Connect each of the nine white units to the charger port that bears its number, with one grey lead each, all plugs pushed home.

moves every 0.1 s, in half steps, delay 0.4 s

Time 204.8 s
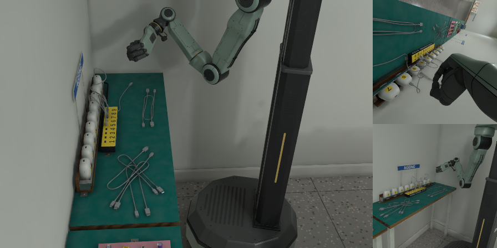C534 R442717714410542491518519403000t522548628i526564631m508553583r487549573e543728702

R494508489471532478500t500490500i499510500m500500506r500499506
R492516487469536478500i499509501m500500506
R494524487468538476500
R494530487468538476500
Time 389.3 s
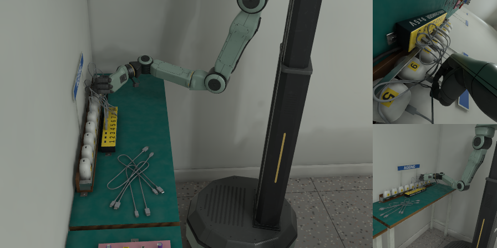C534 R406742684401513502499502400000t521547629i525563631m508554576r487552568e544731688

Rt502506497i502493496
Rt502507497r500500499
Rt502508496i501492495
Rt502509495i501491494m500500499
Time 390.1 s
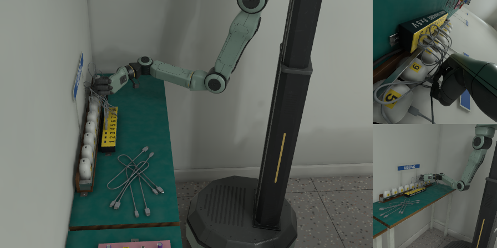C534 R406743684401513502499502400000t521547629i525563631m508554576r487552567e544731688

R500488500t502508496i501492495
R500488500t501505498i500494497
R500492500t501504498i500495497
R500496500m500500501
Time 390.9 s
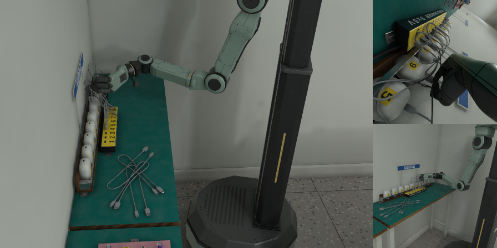C534 R406740684401513502499503400000t521547629i525563631m508554576r487552567e544731688

R491500493
R491500495
R496502499
R500504500
R500506500
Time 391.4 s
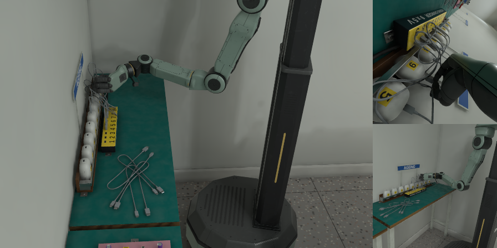C534 R405740683401513502499502400000t521547629i525563631m508554576r487552568e543731688

R500508500
R500508500
R500510500
hold
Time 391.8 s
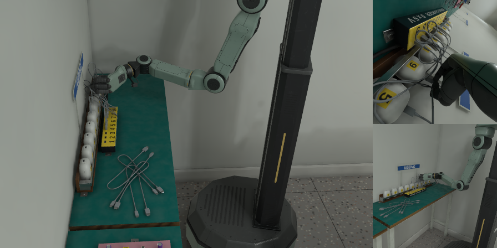C534 R404741683401513502499502400000t521547629i525563631m508554576r487552568e543731688

R502508500t502505498
Rt502506497i501493496
Rt503507497r500500499
Rt503508496i502492495
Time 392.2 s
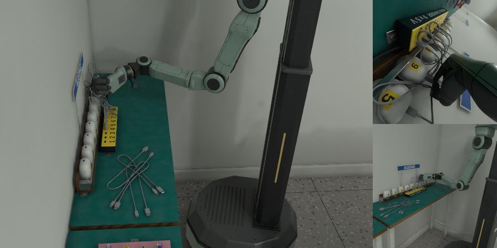C534 R404742683401512502499502400000t521547629i525563631m508554576r487552568e543731688

Rt503509496i502491495
Rt503509495i502490494m500500499
hold
hold
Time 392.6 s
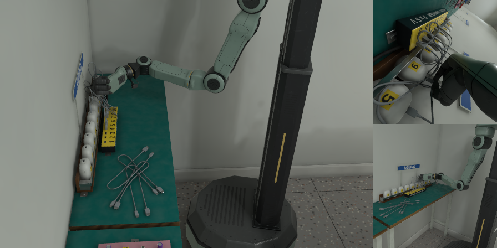C534 R404742683401512502499502400000t521547629i525563632m508554576r487552567e543731688

R500504500
R500500500
R502496500
R502496500t503508496i502492495
R502496498t502505498i501494497
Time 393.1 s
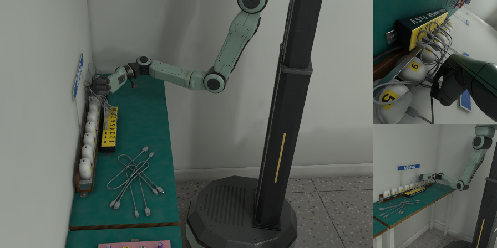C534 R404742683401513502499502400000t521547629i525563632m508554575r487552567e543731688

R501498496i501495497
Rm500500501
Rr500500501
hold
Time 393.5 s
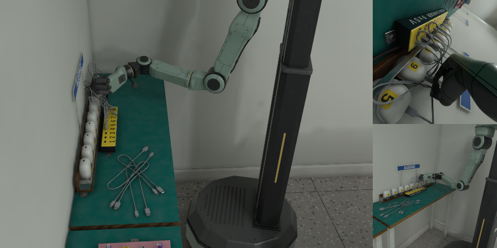C534 R405741683401513502499502400000t521547629i525563632m508554575r487552567e543731688

hold
R500502500
R500504500
R500506500
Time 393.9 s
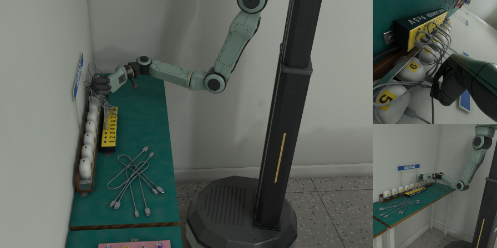C534 R405741683401513502499502400000t521547629i525563632m508554576r487552568e543731687

R500508500
R500510500
Rt502506497i501494496
R500510500t502507497i501493496r500500499
Rt503508496i502492495
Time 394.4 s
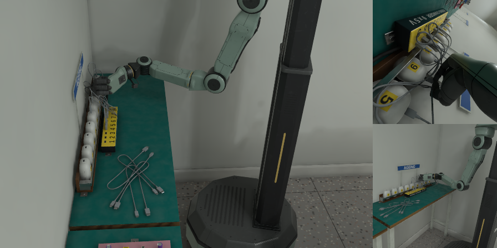C534 R405742683401512502499502400000t521547629i525563632m508554576r487552568e543731687

R502510500i502491495
Rt503509495i502490494
Rm500500499
hold
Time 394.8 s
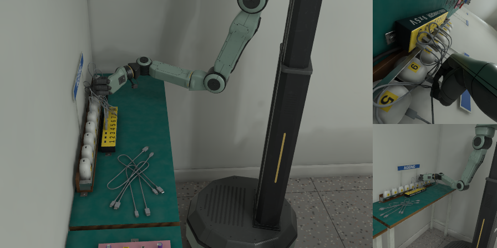C534 R404742683401512502499502400000t520547629i525564632m508554576r487552568e543731688

hold
R504510501
R507508505
R507508505
R507508505
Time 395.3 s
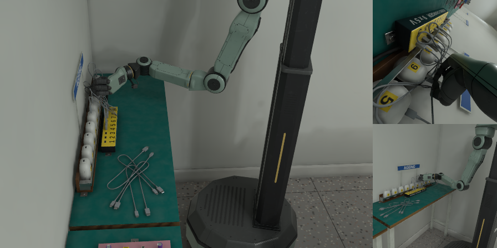C534 R404742683401512502499502400000t521547629i526563632m508554575r487552567e543731687

R507508507
R507508507
hold
hold
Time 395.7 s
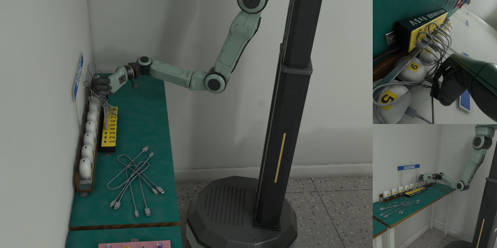C534 R405742683401512502499502400000t521547629i526563632m508554575r487552567e544731688

hold
R502506500
R500502500
R498498500
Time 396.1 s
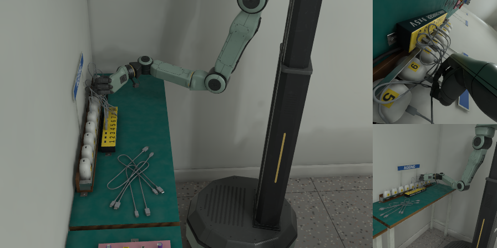C534 R406742684401512501499502400000t521547629i526563632m508554575r487552567e544731688

R498494498t502508496i501492495
R497496496t502505497i500494496
R495498497t502504498i500495497
Rm500500501
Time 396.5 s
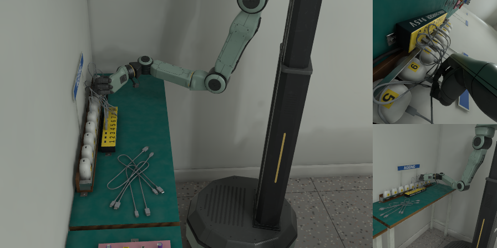C534 R406742684401513502499502400000t521547629i526563632m508554575r487552567e544731688

Rr500500501
hold
hold
R500502498
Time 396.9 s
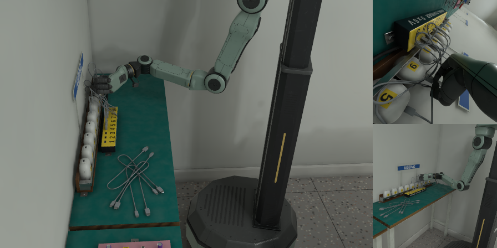C534 R405741683401513502499502400000t521547629i525563631m508554575r487552567e543731688

R500504498
R500506498
R500506500
R500508500
R500510500t502506497i501494496
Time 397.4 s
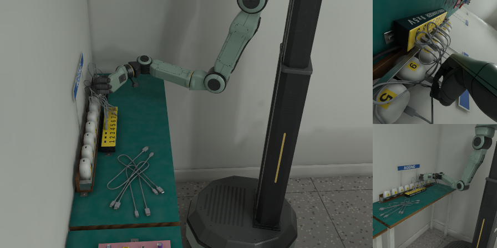C534 R405741683401513502499502400000t521547629i525563631m508554576r487552568e543731687

R500512500t502507497
Rt503508496i502492495r500500499
R502510500
Rt503509495i502490494
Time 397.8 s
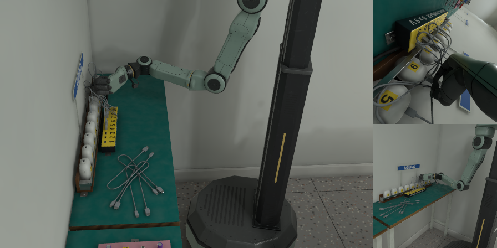C534 R405742683401512502499502400000t521547629i525563632m508554576r487552568e543731688

hold
Rm500500499
hold
R502510502t504515492i503485490m500500501r500500501
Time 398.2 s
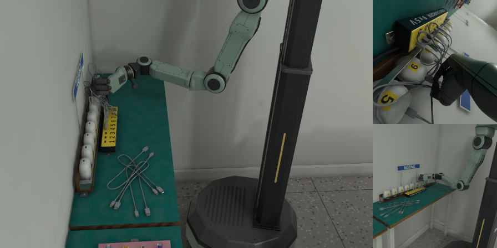C534 R405742683401512502499502400000t521547629i526564632m508554576r487552567e543731688

R505510503t505518490i504482488m500500501
R507512505t505518489i504482487
R509514505t505518489m500500499r500500499
Ri504481487
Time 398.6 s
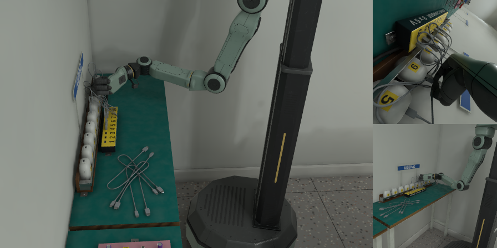C534 R405742683401512502499502400000t520547629i525564632m508554576r487552567e543731688

R505516503
hold
hold
hold
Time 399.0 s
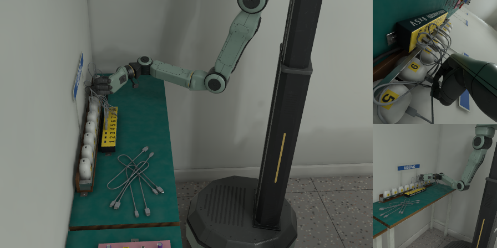C534 R406742683401512502499502400000t520548629i525564632m508554576r487552567e544731688

R502510500t505517490i504482488
R502506500t504515491i503484489
R500500500t504513492i503486491
R498496498t504512493i503487492
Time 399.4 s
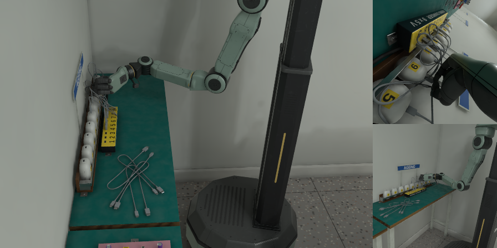C534 R406742684401512502499502400000t520548629i525564632m508554576r487552567e544731688

R495496497i502488492
R491498495t503508496i502491495
R493500495t502505497i501494496
R495500497
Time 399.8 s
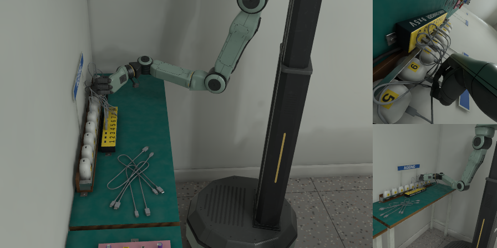C534 R406741683401513502499502400000t520548629i525564632m508554576r487552567e544731688

hold
hold
hold
R500502498
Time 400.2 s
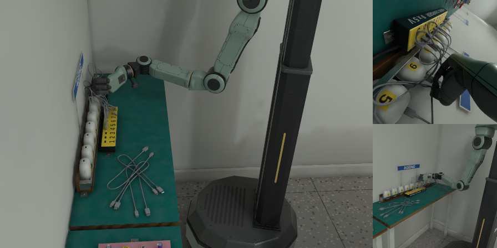C534 R404741683401513502499502400000t521547629i525563632m508554576r487552567e543731688

R500506498m500500501r500500501
R500508500t502505498
R500508502
R502508502
R502510500t502506497i501493496
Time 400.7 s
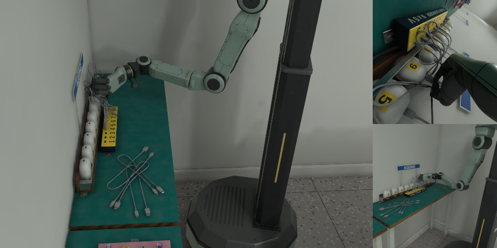C534 R404742682401513502499503400000t521547629i525563631m508554576r487552567e543731687

Rt503507496i502492495
Rt503508496i502491495
Rt503509495i502491494m500500499r500500499
Rt503510495i502490494
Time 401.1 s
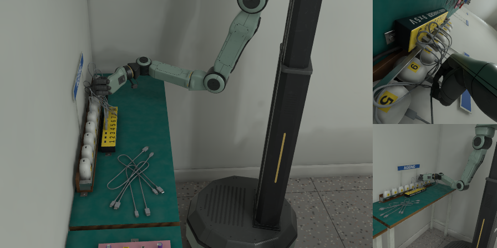C534 R404742682401512502499502400000t520547629i525564632m508554576r487552568e543731687

hold
hold
hold
R503510506
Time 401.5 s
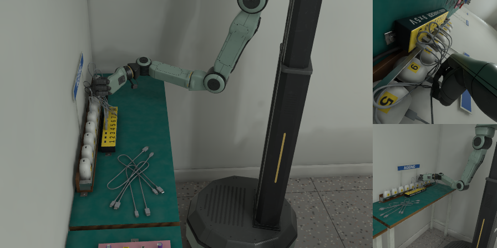C534 R404742682401512502499502400000t521548629i527564632m508554576r487552567e543731687

R505508507t503514492i500486491m500500501r500500501
R507510509t503518489i500482488
R509508509i502482487
R509506507t505518489i504481487
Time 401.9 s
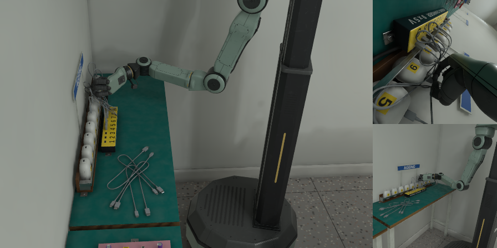C534 R404742682401512502499502400000t522548629i528564632m508554575r487552567e543731687

R507508505m500500499r500500499
hold
R503510504
hold
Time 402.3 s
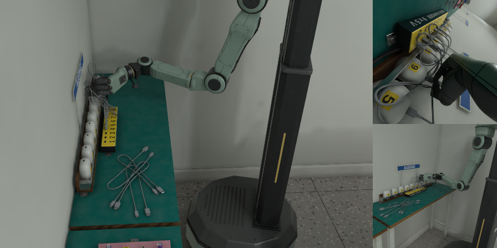C534 R406742683401512502499502400000t520548629i525564632m508554576r487552568e544731688

hold
hold
R503514504
R503520504
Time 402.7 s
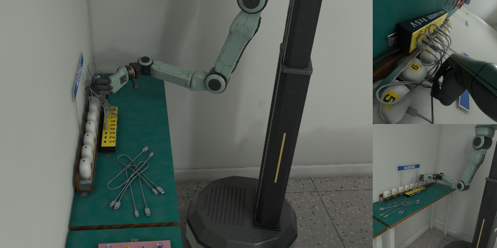C534 R406742684401512502499502400000t520548629i525564632m508554575r487552567e544731688

R502524502
R502528502
R503530504
R503530504
hold
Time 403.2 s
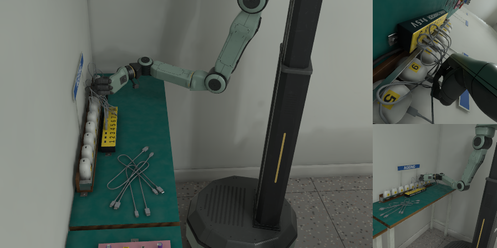C534 R406742683401511502499502400000t519548629i525564632m508554575r487552567e544731688

hold
hold
hold
R501518504
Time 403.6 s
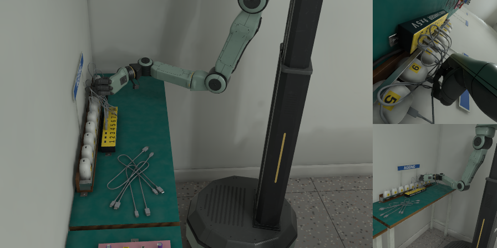C534 R406743683401511502499502400000t519548629i525564632m508554575r487552567e544731688

R501510504
R501504504t505513492i503486490m500500503r500499503
R501500504t504506496i501494495m500499507r500497507
R503498504t503497499i499503498m500499512r500499508
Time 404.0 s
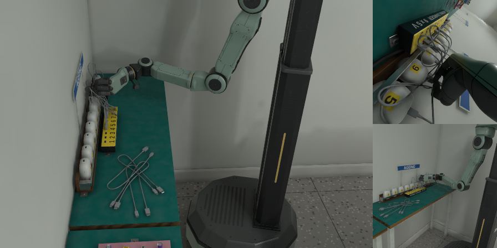C534 R406743683401512502499502400000t519548629i525564632m508554575r487552567e544731687

R503498504t503492500i499508499m500499510r500497508
Rt503489501i499510499r500499506
Rt501493501m500500503
Rt500498500i500502500
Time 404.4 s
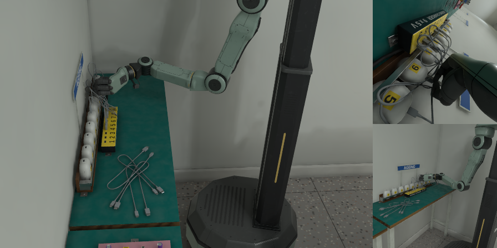C534 R406742684401513502499502400000t520548628i525565631m508552583r487550574e544731687

hold
hold
R499496496
R501494492
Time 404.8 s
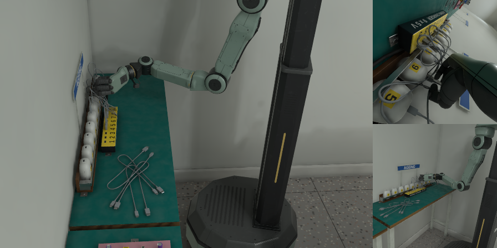C534 R406742684401513502499502400005t523539629i524574631m508552590r487549579e544731688

hold
hold
hold
Rt499504500i500497500
Rt499506500i500495500
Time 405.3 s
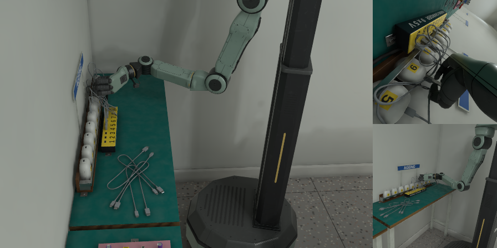C534 R406742683401513502499503400004t523539629i524574631m508552590r487549579e545731687

Rt500505500
Rt501503500i501495500
Rt500503500i500495500
Rt500503500i501495500
Rt500504500i501495500
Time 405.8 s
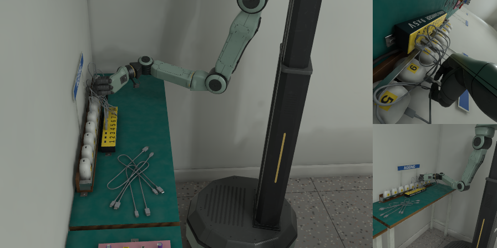C534 R406742683401513502499502400000t522544629i524570631m508552590r487549579e545731687

Rt500504500i501495499
Rt500501499i500498499
Rt501505497i501494497m500500498r500500498
Rt502509495i502491495m500499496r500500496
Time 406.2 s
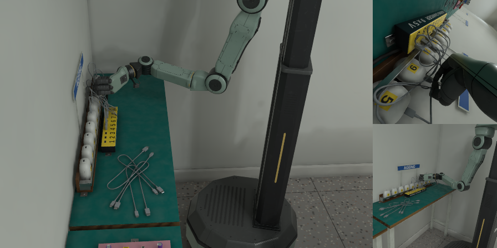C534 R406742683401513502499502400000t522547629i525564631m508552590r487549579e545731687

Rt502510494i502490494
Rm500500496r500500497
R500506500t502515492i502486491m500500496r500500497
R498514502t503519489i503483488m500500496r500500497
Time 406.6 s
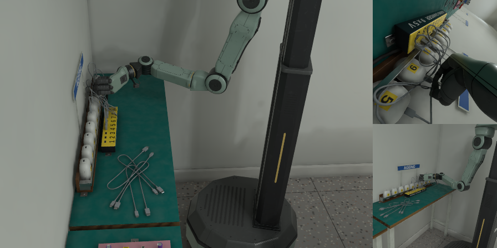C534 R406741683401513502499503400000t522547629i526563632m508552587r487549576e545731687

R499520504t503519488m500500496r500501497
R500528502i504482487m500500496r500501497
R500530500m500500496r500501497
R500530500
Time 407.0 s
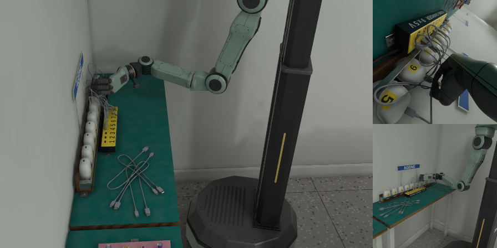C534 R406742683401512502499503400000t521547629i525564632m508552582r487549573e544731687

Rm500501498r500501498
R500530500
Rm500502499r500501498
hold
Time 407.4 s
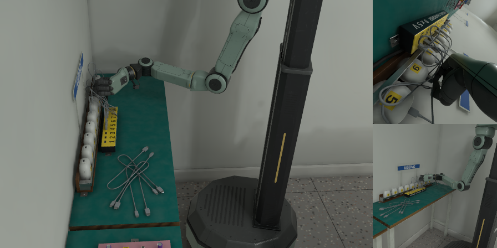C534 R406743684401511502499502400000t519548629i525564632m508552578r487550570e544731688

hold
R500520498
R500510498t506518489r500501500
R500504498t505513492i503487491m500500503r500500503
R500500500t504506497i501495496m500498508r500497507
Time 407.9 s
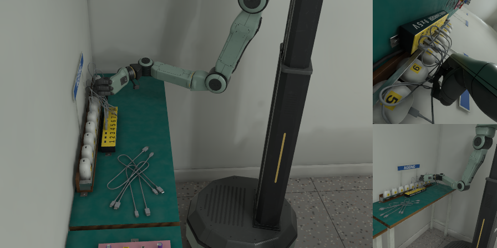C534 R406743684401512502499502400000t519548629i525564632m508554576r487551567e544731688

R500498500t503497500i500504499m500499509r500499508
R500498500t503492500i499509499m500500505r500499507
Rt502490500i498511499m500500503r500499506
R500498500t500493500i499507500m499500503
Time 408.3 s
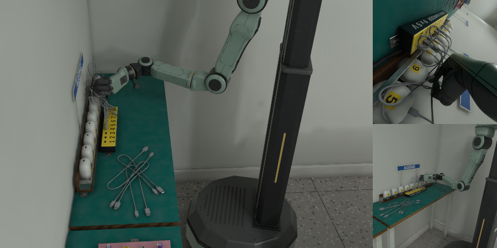C534 R406743684401513502499502400000t520548629i525564631m508552582r487549572e544731687

Rt500498500i500502500
Rm500500503
Rt500501500i500499500
hold
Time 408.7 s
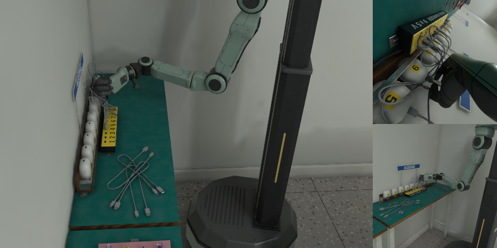C534 R406743684401513502499502400005t522539629i524574630m508552586r487548579e544731687

R502500500
R510498499
R520496499
R530494500
R540490501
R544490498
